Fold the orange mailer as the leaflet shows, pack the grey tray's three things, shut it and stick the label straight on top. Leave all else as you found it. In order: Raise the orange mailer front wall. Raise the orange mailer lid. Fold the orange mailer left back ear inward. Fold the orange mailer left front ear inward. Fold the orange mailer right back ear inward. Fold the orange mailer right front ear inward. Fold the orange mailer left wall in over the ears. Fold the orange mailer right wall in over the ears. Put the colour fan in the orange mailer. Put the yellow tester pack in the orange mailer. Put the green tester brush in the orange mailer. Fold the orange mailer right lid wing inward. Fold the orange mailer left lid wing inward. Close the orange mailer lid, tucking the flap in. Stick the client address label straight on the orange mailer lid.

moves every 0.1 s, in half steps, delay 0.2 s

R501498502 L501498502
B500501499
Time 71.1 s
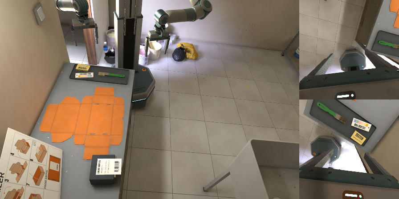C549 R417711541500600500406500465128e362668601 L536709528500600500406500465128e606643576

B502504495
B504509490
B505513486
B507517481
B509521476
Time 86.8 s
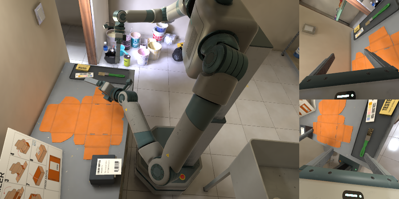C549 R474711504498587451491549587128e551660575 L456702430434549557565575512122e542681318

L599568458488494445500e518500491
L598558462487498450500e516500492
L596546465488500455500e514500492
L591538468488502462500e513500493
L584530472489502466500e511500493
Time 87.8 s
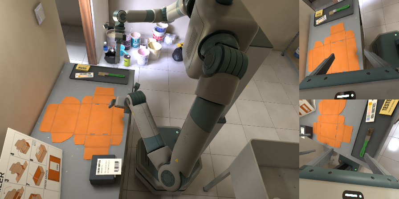C549 R473711504498587451491549587128e551660575 L490722417474586544596526507122e549681315

hold
hold
hold
hold
hold
L504498499
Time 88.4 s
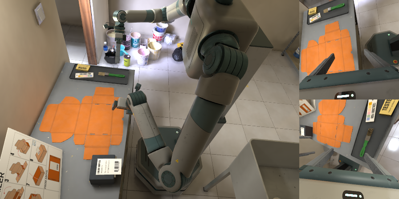C549 R474711504498587451491549587128e551660575 L494723415479588543598521505122e550681314

hold
hold
L503498497
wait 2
L502498499
R502500499 L502502499
R502512499e497518497 L502512499e499518504
R501530498e497536497 L502530499e499536502
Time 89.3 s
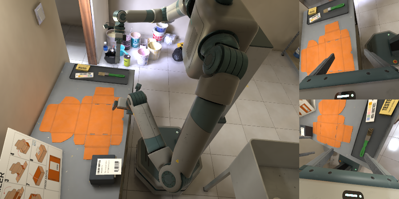C549 R474711504498587451491549587128e551660575 L495723415479588543598521505122e550680314

R503546497e497550497 L502546499e499550502
R501552498e498554499 L501552498e498552501
R502546499e496550499 L501546498e498550501
R502532499e496536499 L501532498e496536501
L502514499
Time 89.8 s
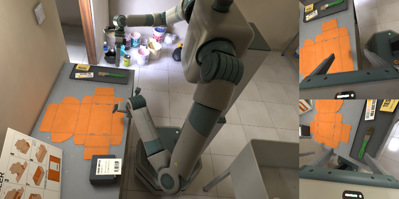C549 R474719504498587451491549587128e551667574 L495731415479588543598521505122e550688314

hold
hold
R486502446499500498500
R467504391
R453504349499500496500
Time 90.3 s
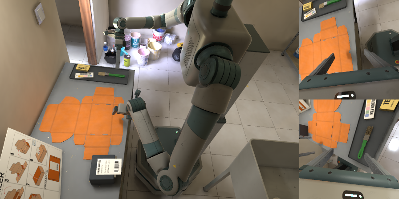C549 R473722504498587451491549587128e551671575 L495734415479588543598521505122e550692314

R449504342501502498500
R450502339501502498500
R452502341499502498500
R452502341499502498500
R451504343499502498500
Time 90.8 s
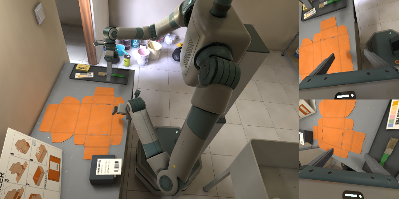C549 R463724472500587451493549587128e533683556 L494734415479588543598521505122e550692314

R451504341
R451504343499500498500
R452504341499500498500
R455504352499502498500
R469502396
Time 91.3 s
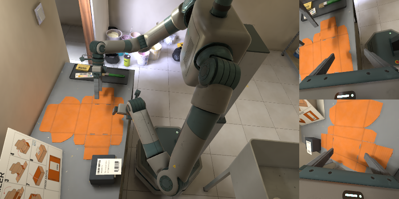C549 R452725438503587450494550587128e514689528 L495734415479588543598521505122e550692314

hold
R497498488
hold
hold
hold
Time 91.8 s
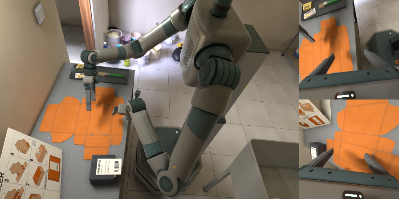C549 R447726421503587451496550587128e505688510 L495734415479588543598521505122e550692314

hold
R501498502
R499498504
hold
hold
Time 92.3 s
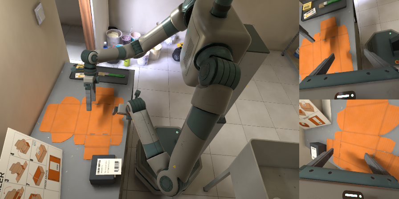C549 R447726421503587450496550587128e506688510 L495734415479588543598521505122e550692314

hold
hold
R502510493500500500471 L511506501500500506489
R503522489500500500460 L521514503499500511478
R504530483500500500460 L530522503500500515500
R504530483500500500460 L532522502500500515489
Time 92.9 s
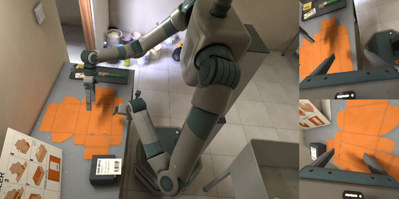C549 R446727421503587450496550587104e505688510 L495735415478588543597522505105e551692314

R504530483500500500461 L530522503498500515500
R504532483500500500462 L530522503498500515489
R504536483 L530522505498500517500
R504538483501500502488 L530524503500500516489
R505544486 L530522503500500516500
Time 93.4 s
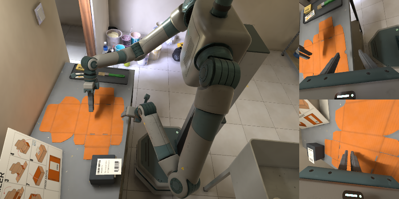C549 R447734417503587450496550587012e507689507 L502740415468585542594533505079e561694313

R504548491 L530522503500500515489
R503552495 L532522504498500515500
R500552500 L528520505498500515500
R501544502 L521514503
R501534502 L511506501500500506500
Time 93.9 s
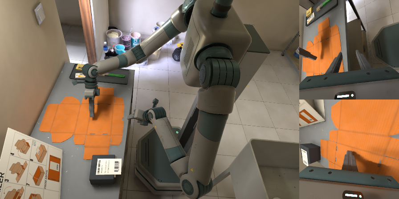C549 R447746414503587451495549587000e509692503 L508745416458581542589545504057e576695313

R502524501
R504516501
R520510507
R537510513
R552510517499500498500
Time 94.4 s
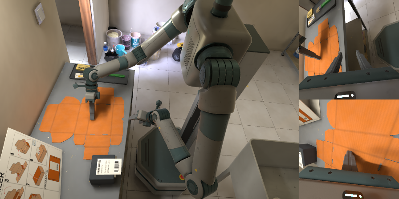C549 R447750414502587450495550587000e510693502 L510746416456579541588547504057e578695313

R559510520
R561510521
R561510521
R561510521
R558510518
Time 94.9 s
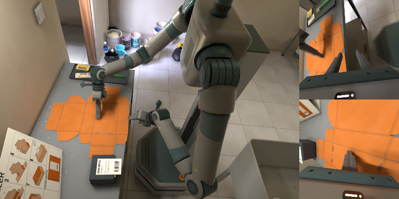C549 R456750417501586449495551586000e517696508 L510746416456579541588547504057e578695313

R543510514
R527510509
hold
hold
hold
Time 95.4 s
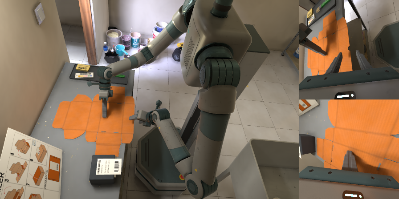C549 R464750420502586449495551586000e523699513 L510746416456579541588547504057e578695313

hold
hold
L501500504
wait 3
R509512502 L490520494500502500500
R509514502 L476538488500506500500
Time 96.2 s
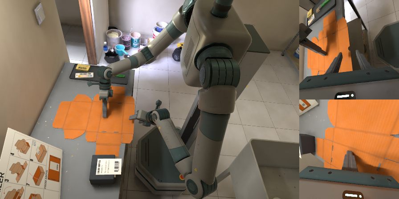C549 R464750420502586449495551586000e523699513 L509747416456579541588547504057e578695313

L460538488
L452520492
L462494497
L482476501
L494464502499502498500
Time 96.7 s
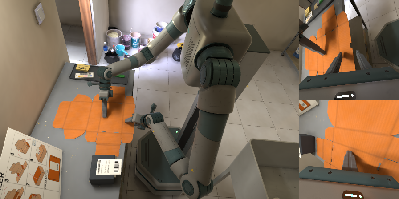C549 R464750420502586449495551586000e523699513 L502752414457579543588547502057e573694312

L496462501501500496497
L490460501501500496500
L484460500500500494496
L475462500501500487500
L467464500501500479496
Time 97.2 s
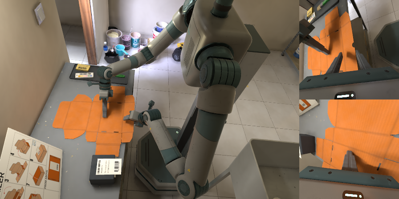C549 R464750420502586449495551586000e523699513 L501745414460581543590544501053e568693311

R509516502 L458468498501498473500
L452472500501498471496
L452478500500500469500
L451484500500500469496
L452490500500500469500
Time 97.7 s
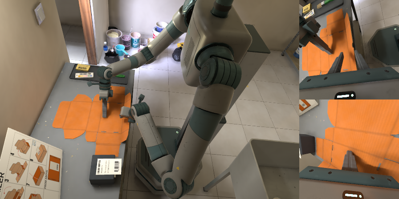C549 R464750420502586449495551586000e523699513 L494738414478587543597524502046e550691312

L454496499501500471497
L459502500500500477500
L463506499500498485494
L465512499500498492500
L467516500499498496495
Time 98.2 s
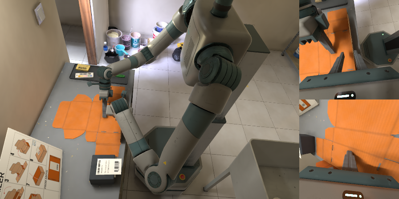C549 R464750420502586449495551586000e523699513 L486738414495590544600505501035e537688315

L469522500499500496500
L473526501499500496494
L477528500
L482528501
L485524500
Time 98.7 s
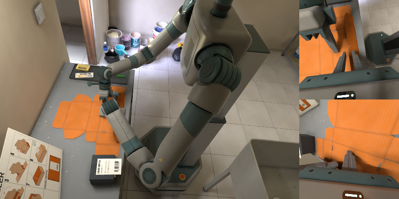C549 R464750420502586449495551586000e523699513 L479741414500590544600500501025e532688318

hold
L490520501
L494516500
L502504499
L513490501499498504497
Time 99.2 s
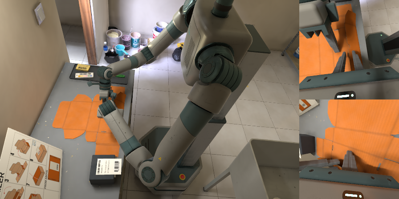C549 R464750420501586449495551586000e523699513 L478743414501590544600498501026e531688319

L525480500
L535474501
L544476501
L548486502501500502497
L544516501
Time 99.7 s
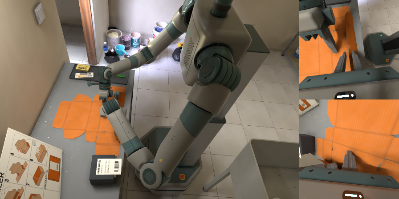C549 R464750420502586449495551586000e523699513 L482740414499590543600500502023e532688318

L540546502
L529562501
L516556500500500500496
L511540501
L508522500
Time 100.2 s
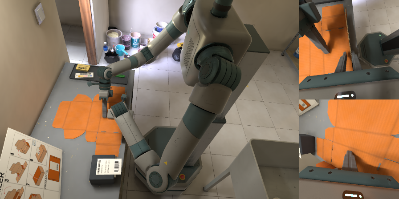C549 R464750420502586449495551586000e523699513 L490746414499590544600500502016e539689316

L508510500
hold
L504500501
hold
hold
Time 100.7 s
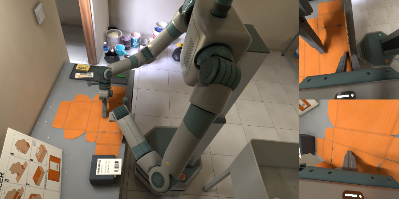C549 R464750420502586449495551586000e523699513 L491750414499590544600500502016e542691316

hold
L502500501500500500484
hold
hold
hold
hold
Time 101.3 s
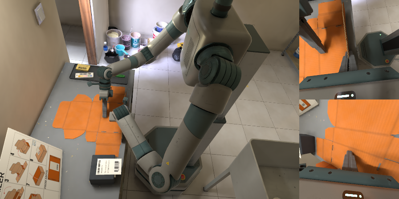C549 R464750420502586449495551586000e523699513 L492750414499590544600501502002e542691316

hold
R498470517
R488430534501500498515
R467398554491498498500 L500500500
R451396566480496495514 L500498500
R433416577465494493500 L500494500508500500500
R419432585452492490510 L500488500515500500500e519496485
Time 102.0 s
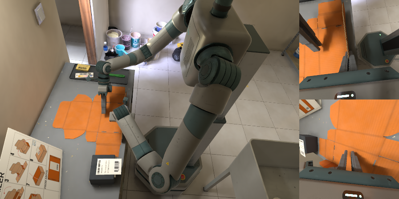C549 R462741424503586449496551586015e521697517 L492750414499590544600500502002e542691316

R412446591444492490500 L501482498521500501500
R411446593441492488511 L502478499523500500500
R418450590444494490500 L501476498523500500500
R423452584448494491500 L501476496523500500500
R430464574455496493508 L501478496520500499500
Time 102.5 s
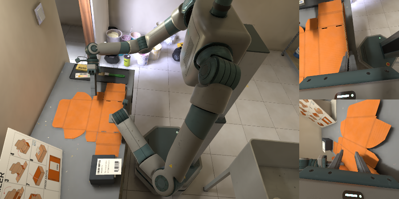C549 R445727443512563424496577563048e515689527 L492748414499585552600500501002e545689312

R436478562462500497500 L503480495518500499500
R439492553469504500500 L503482497518500499500
R445514543478512502500 L501486498516500500500
R446546531487522505500 L501492498
R457564517495526505500 L502496499
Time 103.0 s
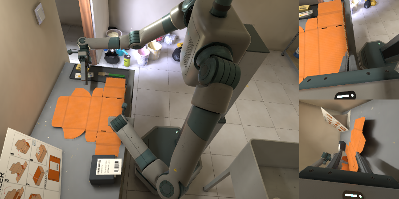C549 R427720460515531406499595532056e499678522 L492742413499577564600500501002e549686306

R475548508 L502500501504500501500
R490522503
R498504501502504501500
R502500499
hold
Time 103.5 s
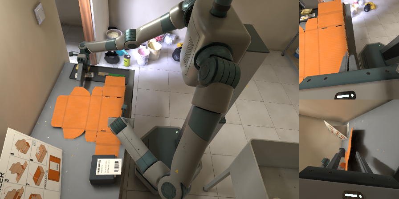C549 R420728463503527404500596527056e496677519 L491742413499576566600500502002e550686306

hold
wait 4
R504496499
hold
hold
R504498499
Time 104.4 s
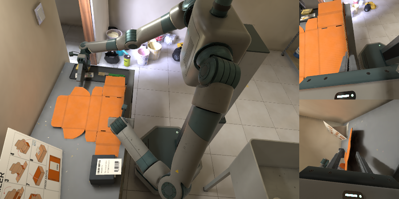C549 R420729463502528404500596528056e497678520 L491742413499576566600500502002e550686306

hold
R503500495
R503508464
R504518427500500500495
R507524401
R506524397500500500484
R505520414
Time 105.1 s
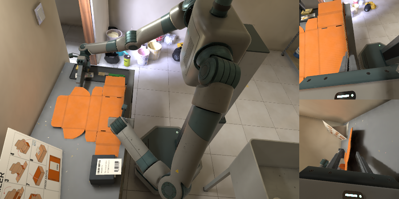C549 R420730458502528404500596528056e497679517 L491742413499576565600500502002e550686306

R502516437501500502480
R503508462
R503504481500500500480
hold
R503496497501500502500
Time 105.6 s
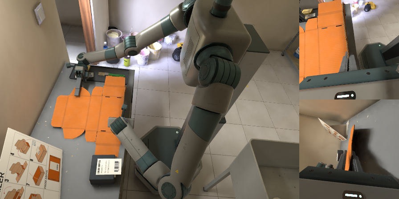C549 R420735441502528404499596528020e497681507 L491742413499576566600500502002e550686306

R505486495499498513500 L505504503502500499500
R506474492496494526500 L505506503500500500500
R510464491490490542500 L503512505494500500500
R517458494486488551500 L504516507489500499500
R524458496484488556500 L503518510487500499500
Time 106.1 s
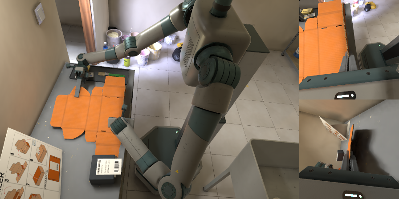C549 R421733440502527404493596527002e498682507 L491742412498576565600500502002e550686306

R531458498483488554500 L502518508487500499500
R537460501483490552500 L500516508487500499500
R546462502484490550500 L500516506488500501500
R549470506485492545500 L498514507488500501500
R553480507485494537500 L498514507488500501500
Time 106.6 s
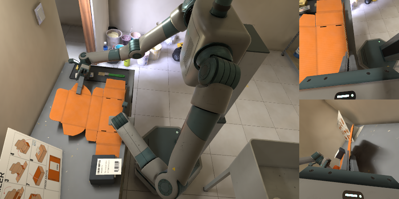C549 R424725439501517401455588515002e505688509 L492746413499582557600500502002e547688309

R558486508485494531500e547528515 L495514505488500501500
R562490509485494529500 L491512506488498503500
R567494510487496528500 L491514506488498503500
R568498509486496526500 L491514506490498503500
R565498504491496523500 L491514506
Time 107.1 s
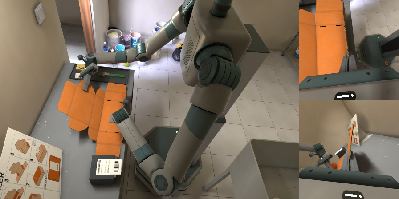C549 R434719441500506400430571504002e516695513 L493749414500588548600499501002e544690313

R558498499496496516500 L493512506499498502500
R543498497498496507500
hold
hold
hold
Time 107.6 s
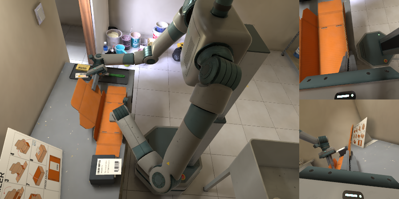C549 R445718443500501400417556500002e528701515 L493750414501590544600499501002e542690316

R517494495499498511500
R528488497499498527500
R534484497499498537500
R536484497498498540500
R536486497498498542500
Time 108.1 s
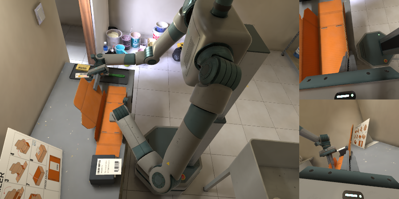C549 R447717443501501400413549500002e530702515 L493750414501590544600499501002e542691316

R536490497500496539522
R537506499509494527500
R537528499523490510500
R532552502538484504500
R526570506551480505500
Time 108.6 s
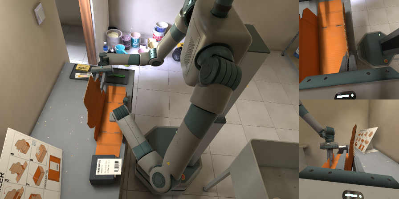C549 R454715443502502400402521499024e537704516 L492750414500590544600499502002e542691316

R520580507558480510500
R517582508561482513500
R513580511556486516497
R507574513547492521500
R502568516538502525494
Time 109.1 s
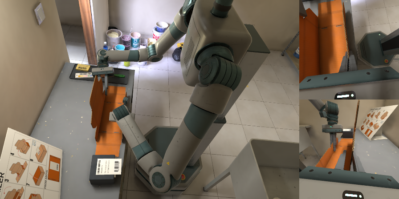C549 R459729443513538408402516493025e534701523 L492750414500590544600500501002e542691316

R498558517529512525492
R495542514520512520500
R492524508511506510500
R493510504
R494502502502500499486
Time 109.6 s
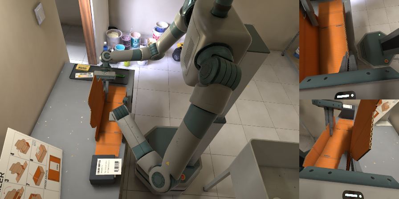C549 R459743446502563422400501498014e538701527 L492750414500590544600500501002e542691316

hold
hold
hold
L498504501498498501517
L499492496
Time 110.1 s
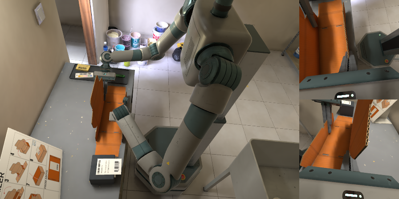C549 R458744446501564424400500499002e537701527 L492750414500590544600500501003e542691316

R502500499 L497460482
L499424465
L500400452
L500398446502500499510
L484418432510502499500
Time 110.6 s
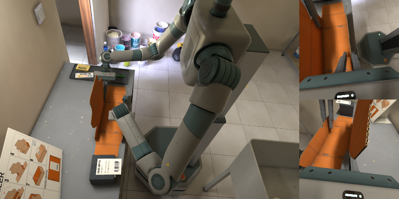C549 R458744447501564424400501499002e537701527 L491742411499590543600500502020e541689313

L464444416520502499513
L441476402531500500500
L427496395537500501514e543450435
L422508390540500502500e538466455
L417512394540500502505
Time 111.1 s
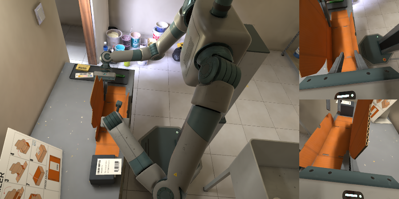C549 R458744446501564424400501499002e537701527 L485729394500584554600500501056e543676298

L409516412532498502500
L406520442523498502500
L425532489513498503500
L454546529
L482556556
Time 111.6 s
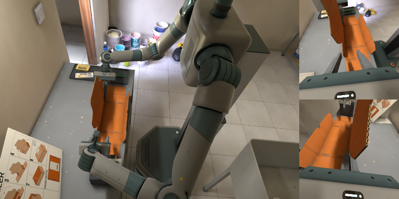C549 R458744446502564424400501499002e537701527 L465732374499568573600500502062e545672294

L504556563498498501494
L534542545495492503500
L559522522489484507500
L564508516483478515500
L556502525480474518500
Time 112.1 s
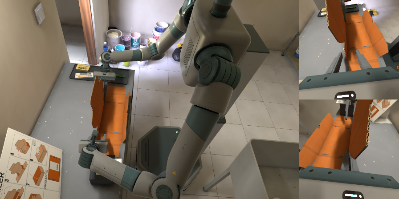C549 R458744446502564424400501498002e537701527 L464743384496568573600501504056e542680302

L545502540478474520500
L536502553478474518497
L522502560475474517497
L505500561473474515484
L487498553472476513500
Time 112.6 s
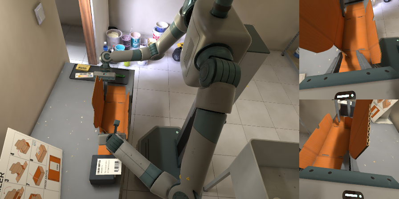C549 R458744446502564424400501498002e537701527 L475745390474577559596516522053e557680297

L470496543474478513489
L459496533478480510500
L453494525479482507489
L455494518485486504500
L462494512490490501496
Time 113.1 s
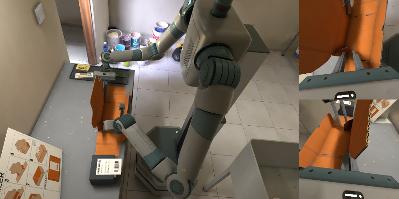C549 R458744447501564423400501499002e537701527 L469744401458583536589530534018e557695316

L476496504494494502500
L488498501
hold
L499496498500500500500
L515496494501506496500
